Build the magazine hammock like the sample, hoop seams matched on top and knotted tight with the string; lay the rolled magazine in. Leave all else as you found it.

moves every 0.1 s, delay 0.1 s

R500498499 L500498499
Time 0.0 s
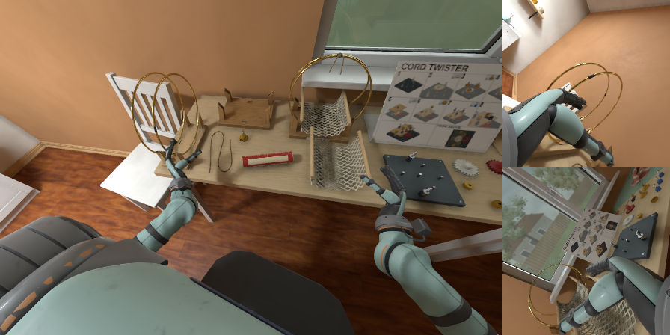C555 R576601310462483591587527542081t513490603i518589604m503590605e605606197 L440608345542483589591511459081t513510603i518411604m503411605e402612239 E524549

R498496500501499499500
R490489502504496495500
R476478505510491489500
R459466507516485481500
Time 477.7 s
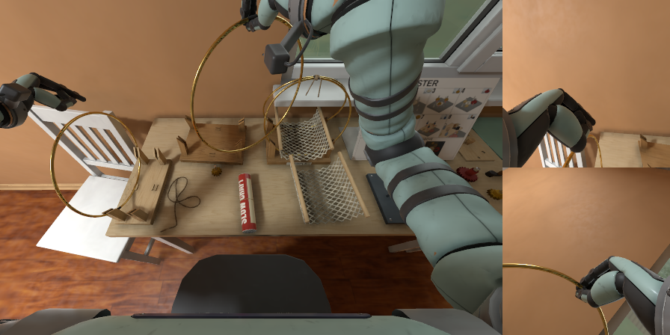C557 R499528336463571560463429561000t513534603i518541604m504540604e571570303 L403563335536575556556530423000t518463568i515460604m505463563e367568233 E500550

R485507498500507500500 L520525498502509510500
R482508499500509500500 L524530497502511511500
R478511502501511500500 L526532497503512512500
R475514506501512500500m500498499 L526533497503512513500
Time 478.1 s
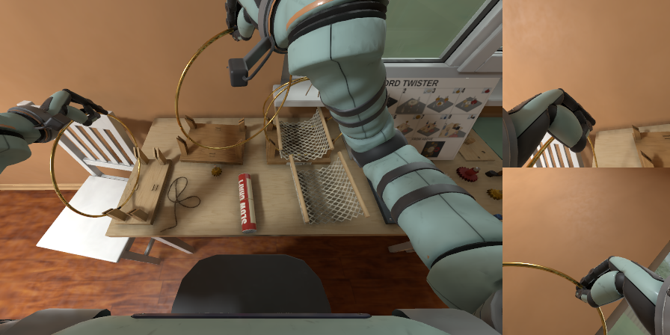C557 R492532336470571564470430564000t513534603i518541604m504540604e562571304 L411574335533578553541539418000t518463568i515460604m505463563e369575233 E500550

R473516510500513500500e474499499 L527534497503513513500
R472518515500513500500e480488502 L527534497502513512500
R472519520500514500500e484480505 L527533497502512512500
R474520525500514501500e480482503 L527533498503512512500
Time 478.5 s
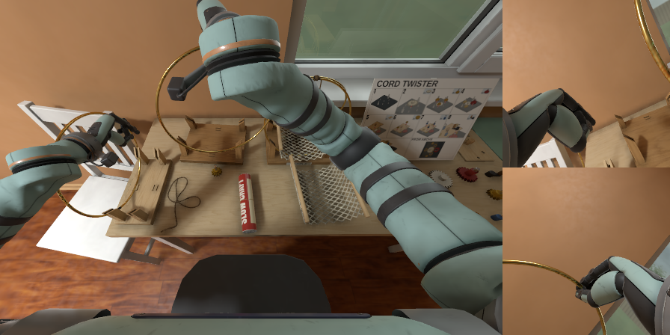C557 R480540342483571569483429569000t513533604i518541604m504540604e551570304 L422591334527581551516549414000t518463568i515460604m505463563e373584233 E500550

R477520530500513501500m500499500 L527534498503513513500
R479519534501512500500 L527534498502513513500
R482519534501510500500 L528534501502512512500
R486518534502508501500 L529535506502511510500
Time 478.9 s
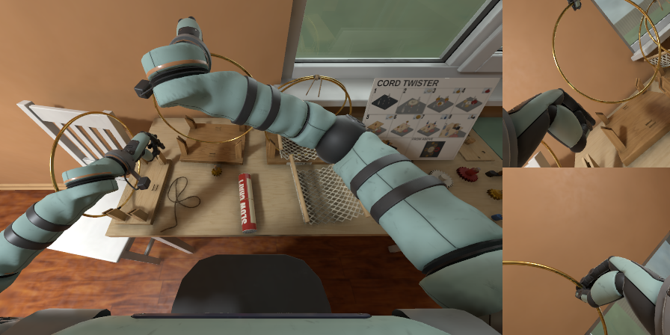C557 R470549355498570571498429570000t513533604i518541604m504540604e541563304 L434606334520584551490553416000t518463568i515460604m505463563e377591234 E500550

R489517531503507501500e482487497 L529532517502507507500
R491517527503506500500 L528528528501504504500
R493515523503504500500m500499499 L526525534
R495513518503503501500e484490495 L524523537
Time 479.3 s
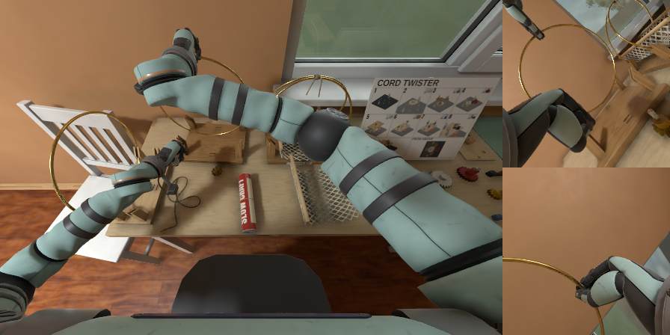C557 R465557367506568573505427568000t513533604i518541604m504540604e532559302 L445620339516585551475553419000t518463568i515460604m505463563e386601243 E500550

R497510513503503501500t501505499e487491495 L524521537
R499508508504502500500t501506499e489495495 L523519536
R500506504504501500500e493498497 L517515533
R501504501503500501500e496498499 L512510530
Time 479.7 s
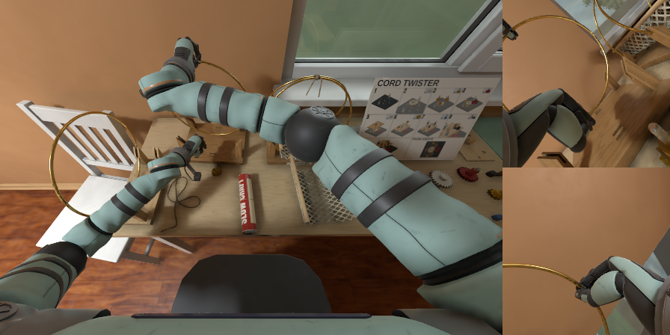C557 R462564376510563577509423563000t513533604i518541604m504540604e526556300 L457632358516585551474553419000t518463568i515460604m505463563e399607257 E500550

R501503499502500500500i499496499e498498499 L507506528
R501501498501500500500e498497499 L504503527
L502502527
L502500527
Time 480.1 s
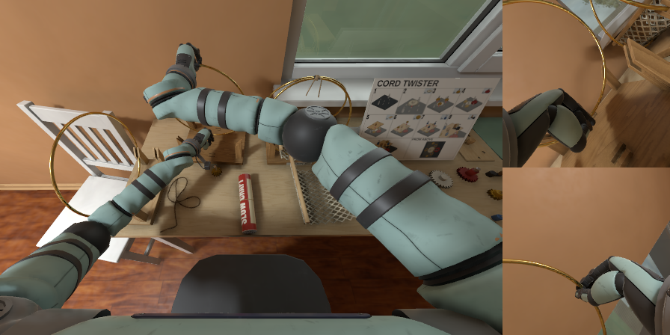C557 R462566376511561579509421560000t513533604i518541605m504540604e525556299 L461637371516585551474553419000t518463568i515460604m505463563e407606268 E500550

Rt502507498m500498500 L502500527
Rm500499500 L502500526
Ri500495498 L502500524
R501497498501500500500m500499499 L501499521
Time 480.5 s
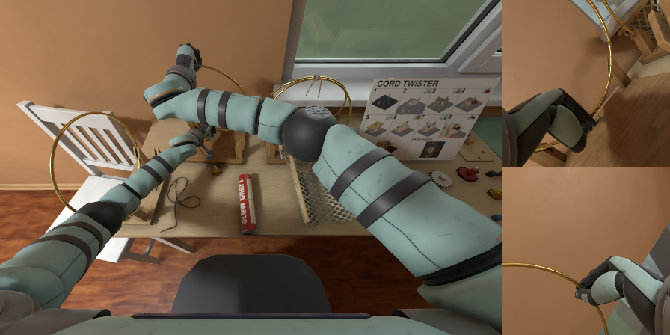C557 R462566376510561579509421560000t513533604i517541605m503539604e525556299 L461638383516585550474553419000t518463568i515460604m505463563e413602278 E500550

L501498511
hold
R502498498m500498499 L501497499
hold
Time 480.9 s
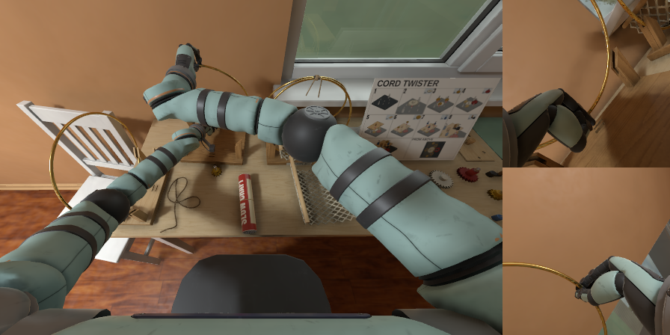C557 R461566376511560579509420560000t513533604i518541605m503539604e525556299 L462638389516585550474553419000t518463568i515460604m505463563e417598283 E500550

hold
hold
hold
Rm500499500 L501498499
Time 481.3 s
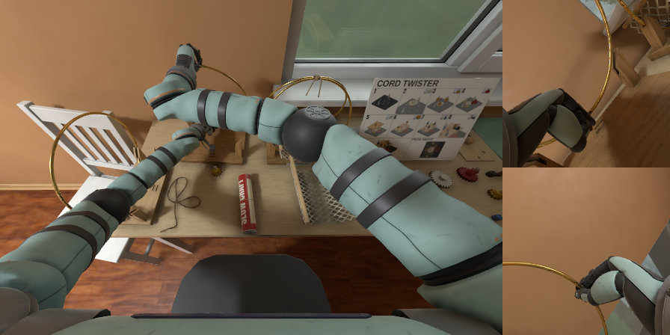C557 R462566377510560579509420560000t513533605i518541605m503539604e525556299 L462638389516585551474553419000t518463568i515460604m505463563e417598283 E500550

hold
Li500501500
hold
hold
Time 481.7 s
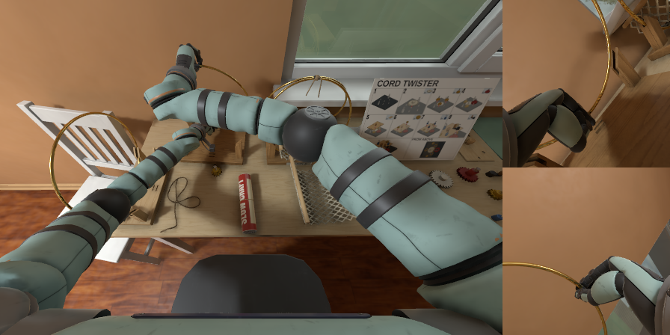C557 R462566377510560579509420560000t513533605i518541605m503539604e525556299 L462638389516585551474553419000t518463568i515460604m505463563e417598283 E500550

R500497498500499500500 Li499499500
R498497498e498494499
R498497499500498500500t501508497e497492500
R498498499e497493499
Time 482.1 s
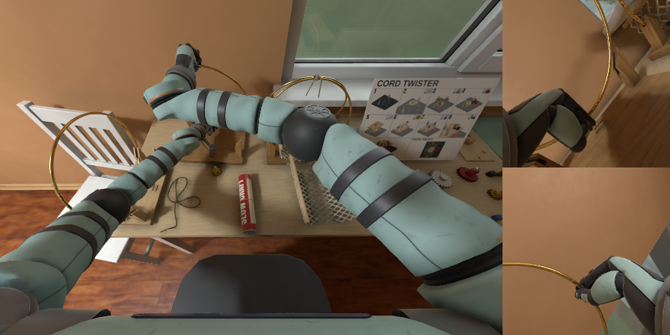C557 R461566376510560579509420560000t513533605i518541605m503539604e525555299 L462638389516585551474553419000t517463568i515462604m505463563e417598283 E500550

R499497498
hold
Rt501507498
hold
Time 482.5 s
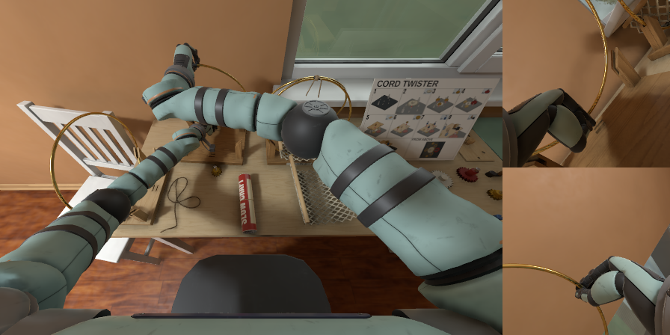C557 R460566377509560579508420560000t513533604i518541605m503539604e524553299 L462638389516585551474553419000t517463568i515462604m505463563e417598283 E500550

hold
R502498498500501500500 Li500498501
R502499498500502500500e495497498
R501501498e495496498 L500500498
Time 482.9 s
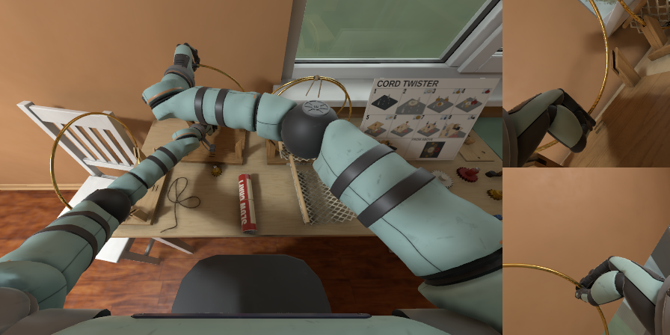C557 R460566377509560579508420560000t513533604i518541605m503539604e524553299 L462638389516585551474553419000t517463568i515462604m505463563e417598283 E500550

R501503499m501499499e496498498 L500502498
R501504500e497499498 L501502499
R502505499e497499498 L502502500
R502503499e497498498 L501501500
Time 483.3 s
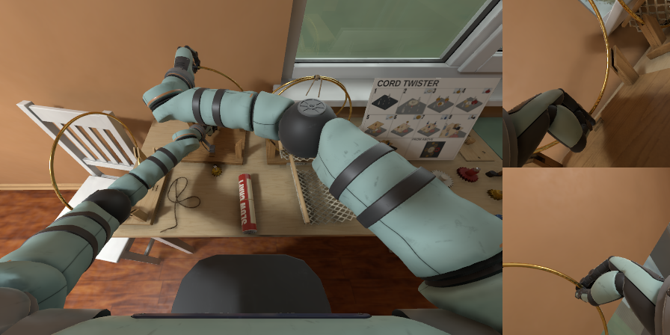C557 R460568377510560579509420560000t513533604i518541605m503539604e523552298 L461639389516585551474553419000t517463568i515460604m505463563e417599283 E500550

R502501499e497497498 L501500500
R502501499e497498499 L501500500
Re497497499 L501499501
R501500499 L501500501
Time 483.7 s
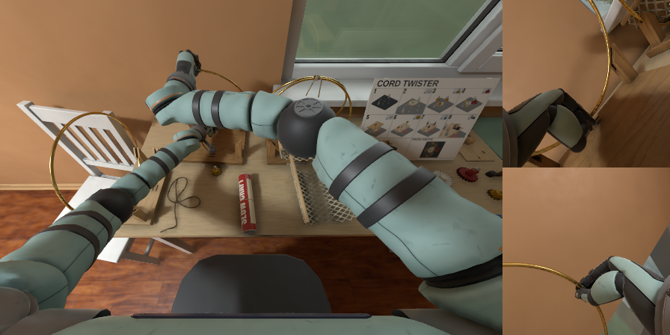C557 R460570378510560579509420560000t513533604i518541605m504539604e522551298 L462641390516585551474553419000t518463568i515460604m505463563e418599284 E500550

R502501499
R502503499e497500498 L501499499
R502503499 L501499498
Rt501508497 Li499499500
